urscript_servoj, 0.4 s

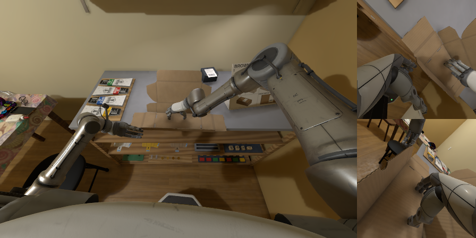R joints 91 20 -131 84 66 7 19, 629 63 838, 12 2 -99, 1 100 2, 80, tips 11 3 133, 25 99 135, 6 99 135, -11 99 131. L joints -4 41 -4 126 72 -78 110, 466 247 915, 6 -97 -23, -31 -24 92, 104, tips 9 10 133, 26 -116 134, 6 -112 136, -11 -113 131. Torso joints 801. Base. Head 5 53. Camera 128 8 1492, 60 5 -80, 9 -100 0
servoj([1.5862, 0.3543, -2.2870, 1.4688, 1.1576, 0.1259, 0.3403]) # right
rq_move(58) # right
set_thumb([0.011, 0.003, 0.133]) # right
set_index([0.025, 0.099, 0.135]) # right
set_middle([0.006, 0.099, 0.135]) # right
set_ring([-0.011, 0.099, 0.131]) # right
servoj([-0.0779, 0.7187, -0.0721, 2.1906, 1.2620, -1.3608, 1.9154]) # left
rq_move(0) # left
set_thumb([0.009, 0.010, 0.133]) # left
set_index([0.026, -0.116, 0.134]) # left
set_middle([0.006, -0.112, 0.136]) # left
set_ring([-0.011, -0.113, 0.131]) # left
set_torso([0.801])
set_base([0.000, 0.000, 0.0000])
set_head([0.0891, 0.9206])

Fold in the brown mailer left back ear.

servoj([1.5844, 0.3390, -2.3035, 1.4591, 1.1593, 0.1260, 0.3452]) # right
rq_move(61) # right
set_index([0.026, 0.097, 0.135]) # right
set_ring([-0.011, 0.100, 0.131]) # right
servoj([0.0031, 0.7416, -0.0453, 2.0190, 1.3108, -1.3130, 1.7246]) # left
set_index([0.025, -0.114, 0.135]) # left
set_base([0.000, 0.000, 0.0003])
set_head([0.0914, 0.9198])
